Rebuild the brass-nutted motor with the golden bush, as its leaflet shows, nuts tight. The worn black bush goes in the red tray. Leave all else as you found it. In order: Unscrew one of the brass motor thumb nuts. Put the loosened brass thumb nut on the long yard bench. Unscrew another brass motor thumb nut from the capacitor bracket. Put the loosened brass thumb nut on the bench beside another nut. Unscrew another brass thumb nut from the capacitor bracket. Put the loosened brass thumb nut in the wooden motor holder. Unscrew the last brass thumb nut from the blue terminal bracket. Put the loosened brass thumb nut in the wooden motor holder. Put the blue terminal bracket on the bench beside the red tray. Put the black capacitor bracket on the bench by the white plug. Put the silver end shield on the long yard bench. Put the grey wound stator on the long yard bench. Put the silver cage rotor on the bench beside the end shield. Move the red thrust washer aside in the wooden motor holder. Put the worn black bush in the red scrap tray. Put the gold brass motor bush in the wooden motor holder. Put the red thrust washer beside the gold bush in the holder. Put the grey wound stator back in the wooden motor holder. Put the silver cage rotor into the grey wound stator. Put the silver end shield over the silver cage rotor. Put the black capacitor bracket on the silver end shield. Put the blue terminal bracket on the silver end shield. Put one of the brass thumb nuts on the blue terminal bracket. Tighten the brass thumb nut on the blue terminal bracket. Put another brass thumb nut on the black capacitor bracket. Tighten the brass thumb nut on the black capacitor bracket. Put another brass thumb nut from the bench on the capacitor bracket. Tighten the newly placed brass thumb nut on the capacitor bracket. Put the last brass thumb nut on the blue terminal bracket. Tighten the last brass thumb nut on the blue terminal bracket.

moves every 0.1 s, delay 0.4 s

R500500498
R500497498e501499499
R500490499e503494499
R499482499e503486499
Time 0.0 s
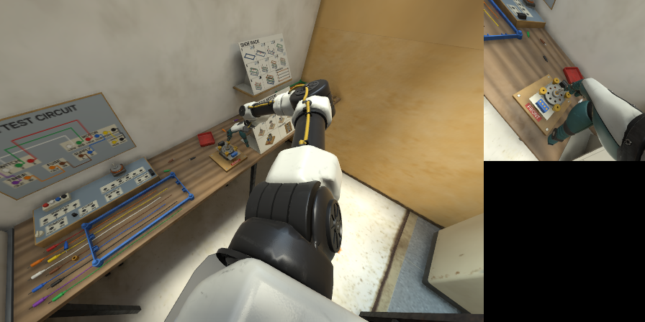C548 R497650418500600500411500545096t515488623i521606624m504606625r487607622l472604602e548558348 E437547

R500479498e502480499
R500482497e503484499
R501490497e503491499
Re502499499
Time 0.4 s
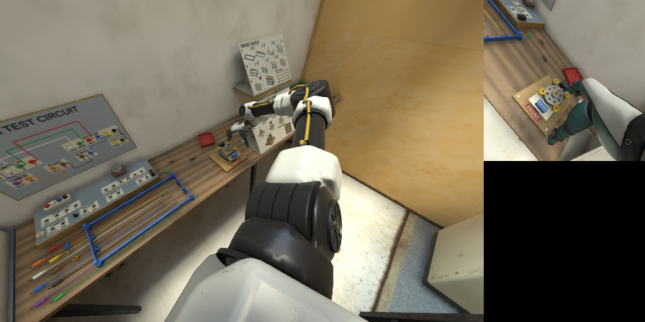C548 R496649418500600500411500545096t515488623i521606624m504606625r487607622l472604602e549559348 E437547

hold
R499501499
hold
hold
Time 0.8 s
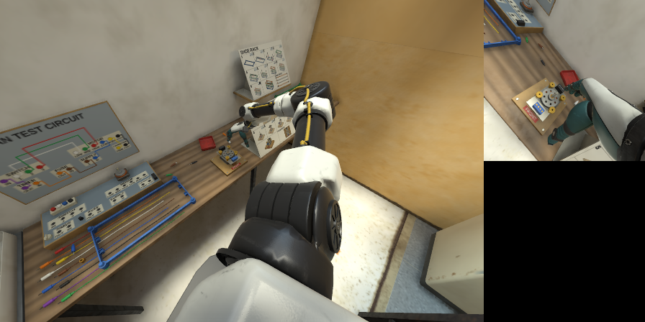C547 R496650418500600500411500545096t515488623i521606624m504606625r487607622l472604602e549559348 E437547

hold
Ri501500500r500495501
Rm501500500r500472499l501485506
Ri502500500m502500500r501440477l505454502
Rr502442452l507437477
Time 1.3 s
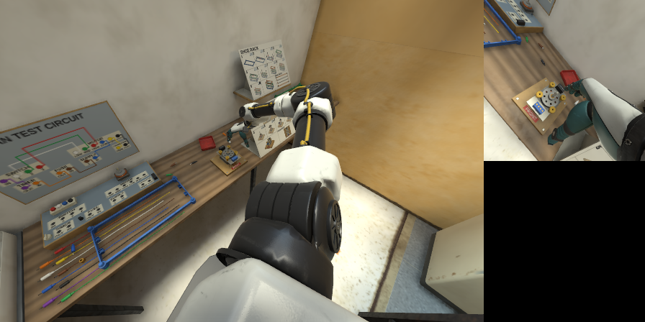C547 R496650418500600500411500545096t515488623i521606624m504606625r487607622l472604602e549559348 E437547

Rr505467448l506453454
Rr503492468l504482457
Rr500500488l500499479
Rl501500496
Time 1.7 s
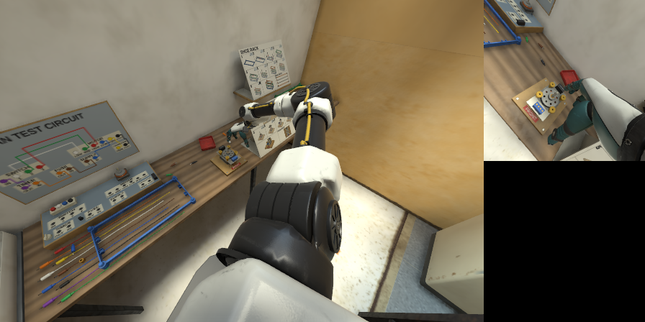C547 R496650418500600500411500545096t515488623i523605624m505606625r485558611l473571608e549559348 E437547

R498500497t500509501i501488501m500491500l501500498
R495501491498498501500t500512501i501485501m500488500
R490503482496495501500t500513501i500487500m500488500l500501498
R482505471493491502500t500512500i500489500m500488500
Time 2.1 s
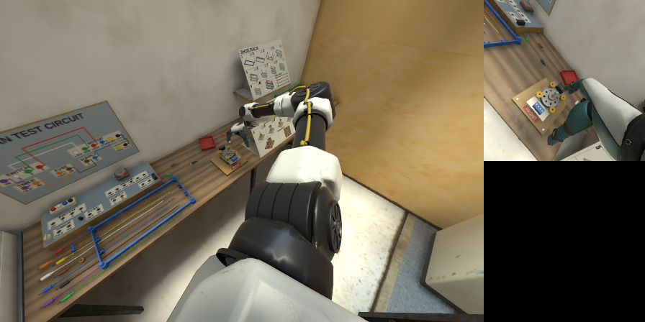C547 R496650418500600500411500545096t515488623i523606624m506606625r491540567l478539562e549559348 E437547

R473505459490486504500t500513500i500488500m500488500
R462503447487480505500t500512500i500488500m501488500
R454499440487476506500t500512500i500488500m501488500
R448493439490473506500t500511500i500489500m500488500
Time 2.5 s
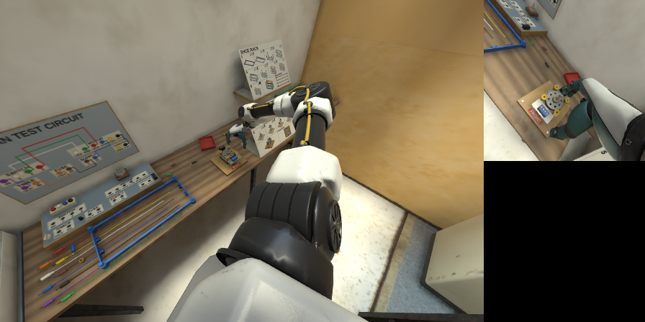C547 R493650414499600496409500542076t515501624i524590625m506594625r490540566l479539560e549559348 E437547

R446486442493471505500t500510500i500495500m500489500
R446478447496471505500t500503500i500496500m500495500
R447471451500471505500t500503500m500497500
R449465456504472504500m500498500
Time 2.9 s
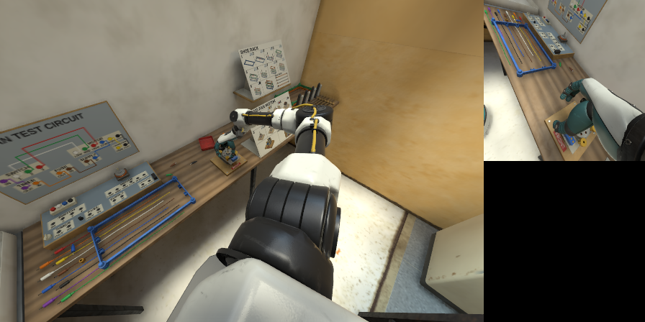C547 R478651392496598479401499514046t515516624i524575625m507578625r490540566l479539560e552572345 E437547

R451458460507472504500t501513497i499493498m500493498r500500498l500500498
R454451465510474503500t500503499i500499499m500498499r500500499l501500500
R460450471513477503500t500499500i500502500m500501500l500500501
R468454477513482502500r500500501l500500501
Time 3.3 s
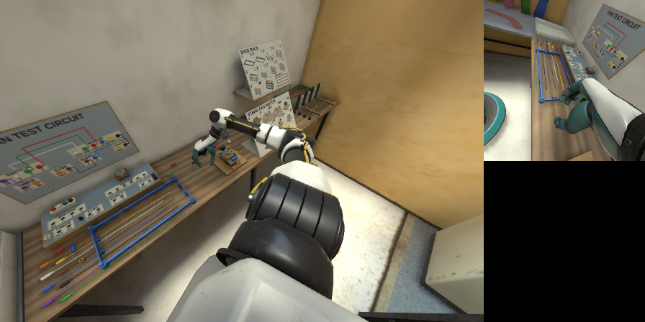C547 R457641371499597475404492475033t515522624i524569625m506570625r490540566l479539560e544591343 E437547

R477462483511486502500i500502501
R486474489507492501500
R493484494504495501500
R497493497502498500500
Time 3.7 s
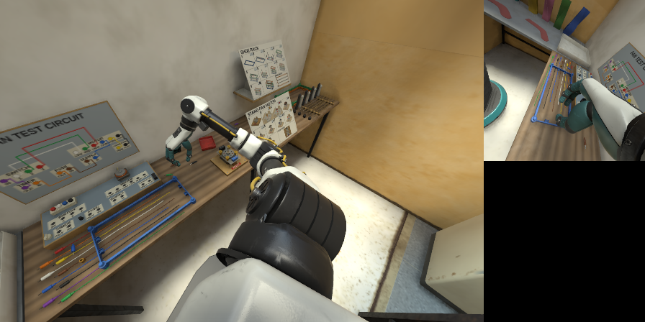C547 R440622359500600490418495443027t515526624i524568625m506568625r490540565l479539560e524603341 E437547

hold
hold
hold
hold
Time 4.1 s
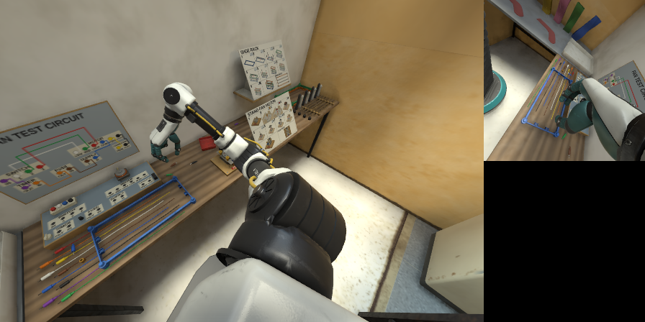C547 R435612356499600500425499434030t515524624i524569625m506569625r490540566l479539560e510604339 E437547

R500501498
R500502497
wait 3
B501498498
B507492490
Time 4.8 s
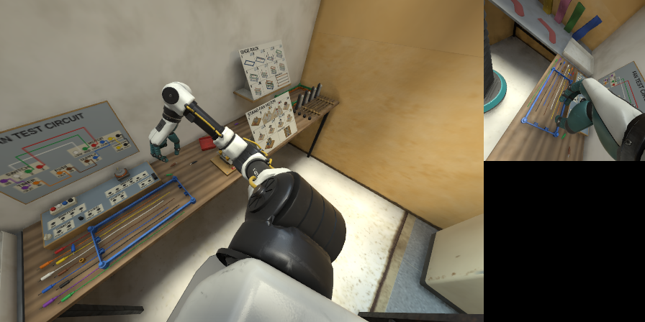C547 R435612356500600500425500434030t515524624i524569625m506569625r490540566l479539560e510604339 E437547

B515481478
B522471467
B529462457
B534455449
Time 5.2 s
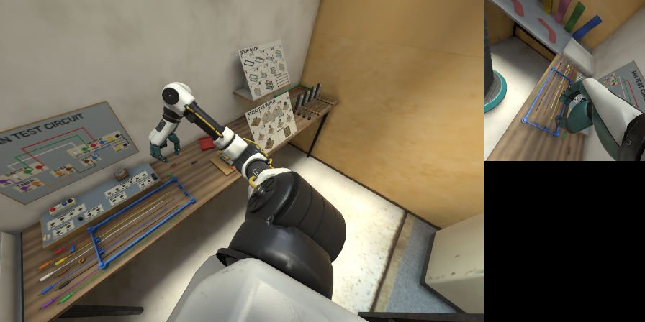C547 R435612356500600500425500434030t515524624i524569625m506569625r490540566l479539560e509604339 E437547

B535452446
B535452446
B532456449
B528462455
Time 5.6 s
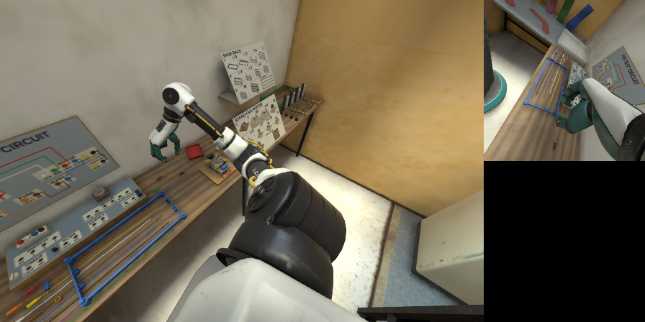C547 R435612356500600500425500434030t515524624i524569625m506569625r490540566l479539560e508604337 E437547

B523470465
B516479477
B508490488
hold
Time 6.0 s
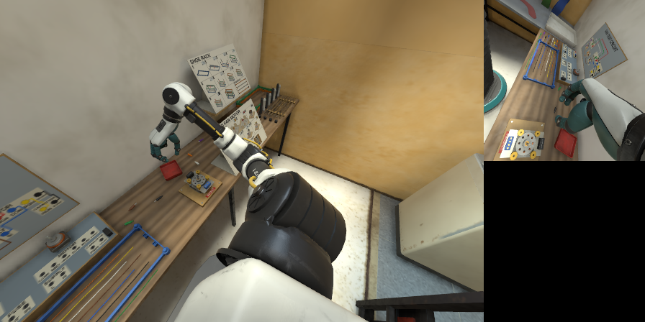C548 R435613355500600500425500434030t515524624i524569625m506569625r490540566l479539560e509604336 E437547

hold
hold
hold
hold
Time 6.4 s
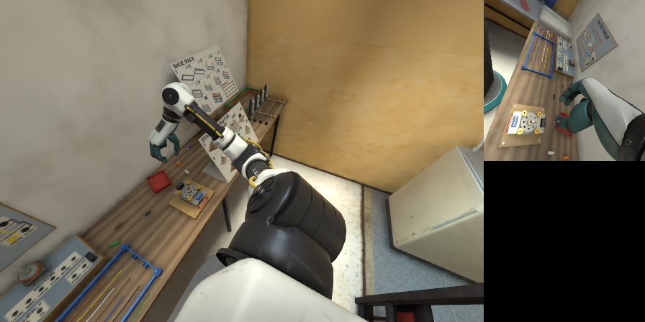C548 R435613355500600500425499434030t515524624i524569625m506569625r490540566l479539560e510604338 E437547

hold
hold
E501500
E514503
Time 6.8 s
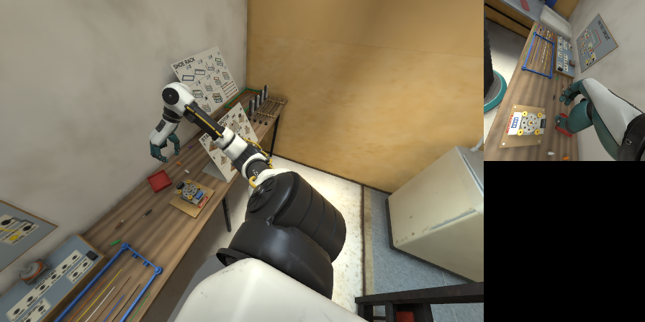C547 R435612355500600500425500434030t515524624i524569625m506569625r490540566l479539560e510604339 E437547

E542510
E574517
E598522
E605524
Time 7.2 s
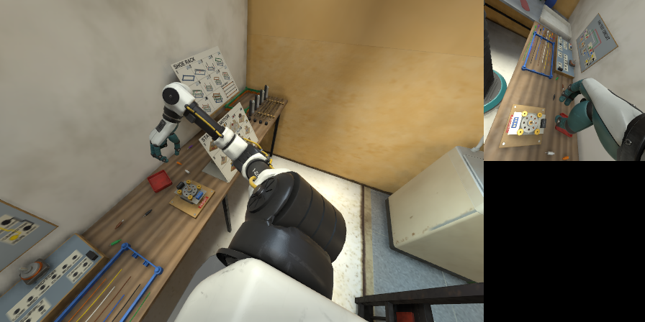C548 R436612356500600500424500435030t515524624i524569625m506569625r490540566l479539560e511604339 E438547

E591521
E560514
hold
hold
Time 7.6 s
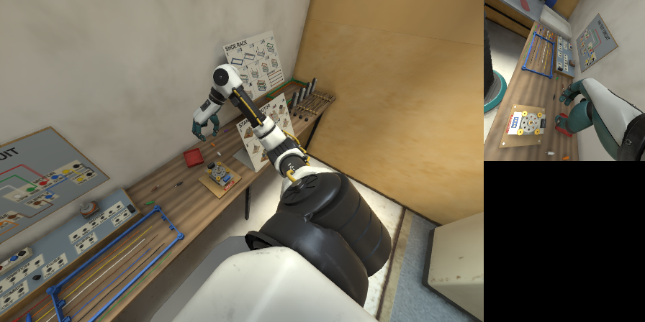C552 R477611371500600500408500460030t515524624i524569625m506569625r490540566l479539560e544603332 E456551

hold
hold
hold
hold
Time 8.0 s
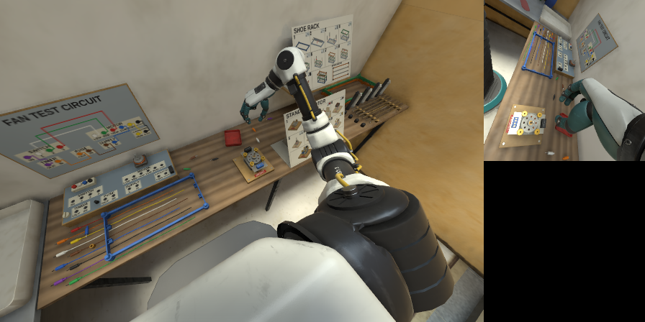C555 R515610373500600500401500486030t515524624i524569625m506569625r490540566l479539560e569602318 E471555

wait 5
R499506498500502500500
R499512497500504500500
R500524494500508499500
R499533491500513500500
R499543489500516500500
R499547488500517500500
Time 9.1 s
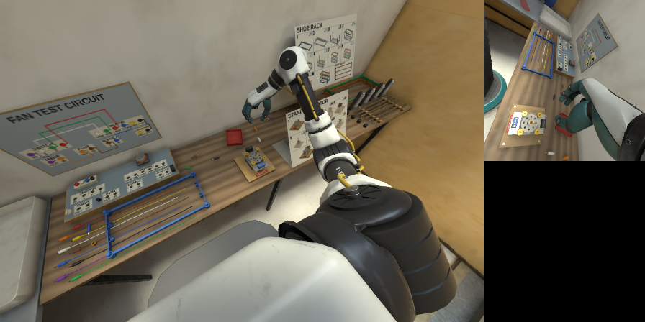C555 R516610373500600500401500487030t515524624i524569625m506569625r490540566l479539560e570602318 E471555

R499549488500518500500
R499549489501518500500
R499550488501519500500
R499549488500518500500
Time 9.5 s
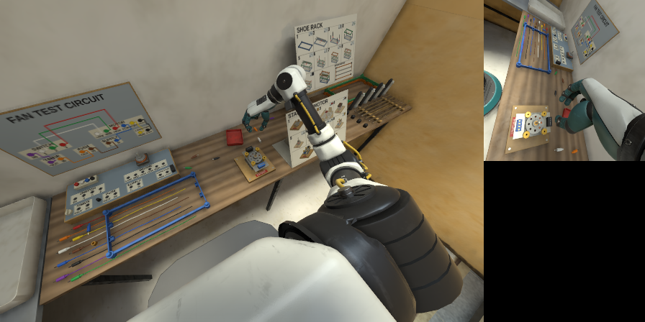C555 R516622371500600500400500503030t515524624i524569625m506569625r490540566l479539560e576607310 E471555

R499545489500517500500
R499541491500515499500
R499530493501511499500
R499519495501507500500
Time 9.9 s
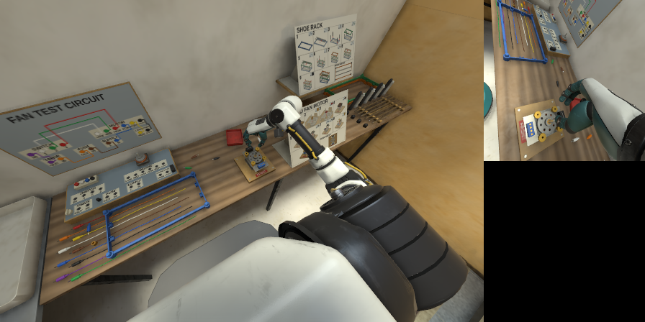C555 R516642366500600500404500528030t515524624i524569625m506569625r490540566l479539560e580615297 E471555

R499510497
hold
hold
hold
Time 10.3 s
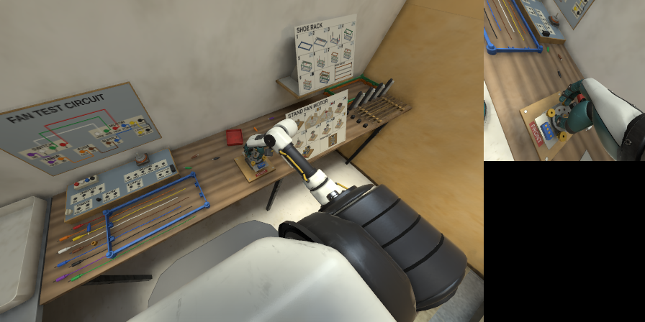C555 R516658363500600499412500547030t515524624i524569625m506569625r490540566l479539560e576624285 E471555

hold
hold
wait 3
R500501500500506499500
R500502500499512499500
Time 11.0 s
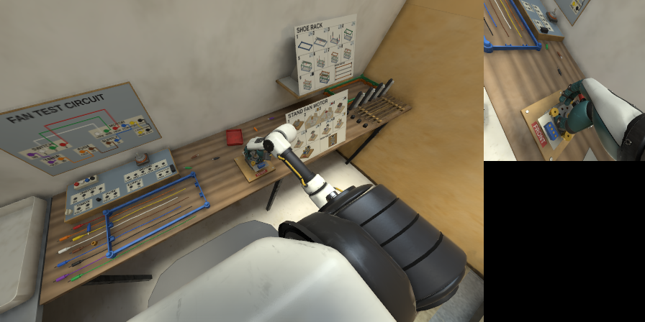C555 R516660362500600500413500549030t515524624i524569625m506569625r490540566l479539560e576625283 E471555

R499504499499517500500
R499504499500519500500
R499504499501520500500
R500504499500521499500
R500505499500521499500
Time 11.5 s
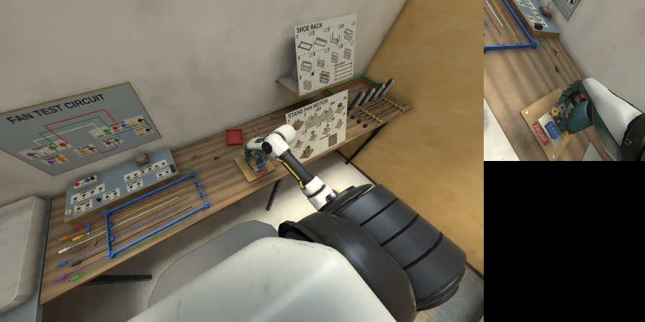C555 R516660362500600499420501560030t515524624i524569625m506569625r490540566l479539560e574627281 E471555

R500507500500520499500
R499512500501519500500
R499516499500516500500
R499516499500510499500
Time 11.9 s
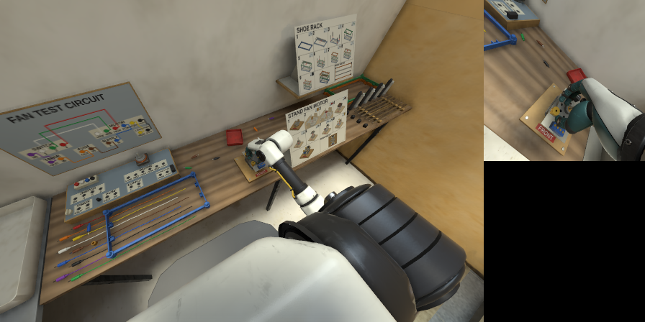C555 R516662362500600499438501578030t515524624i524569625m506569625r490540566l479539560e569630276 E471555

R499513499500505499500
R499508500
hold
hold
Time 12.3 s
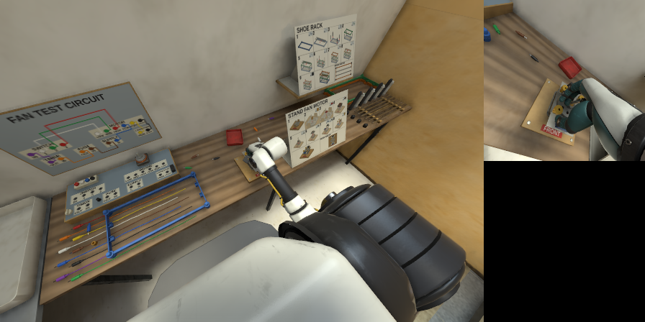C555 R516666362500600499458501591030t515524624i524569625m506569625r490540566l479539560e561634270 E471555

hold
hold
hold
hold
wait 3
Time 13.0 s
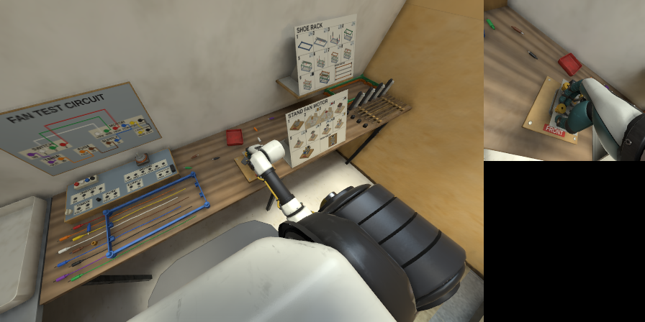C555 R516669362500600499461501592030t515524624i524569625m506569625r490540566l479539560e558635269 E471555

hold
R500500500
hold
hold
R499501500
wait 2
R498501499501499500500t500504500i500495500m500496500
R498501499501495500500
R499501499500479500500t500504500i500494500m500495500
R500501500500461500500t500504500i500496500m500496500
R500501500500451501500i500497500
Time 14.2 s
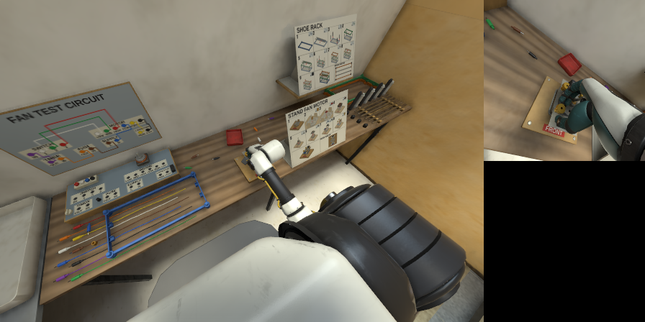C555 R516669362500600499461501592030t515524624i524569625m506569625r490540566l479539560e558635269 E471555

R500501501500449501500t500501500i500499499m499500500
R500500500499448501500t501508498i499494498m500496498r500500499l500500499
R500500500499447500500t501519493i498489496m500491496r500500497l501500497
R500500501500448501500t502529487i497484494m499485493
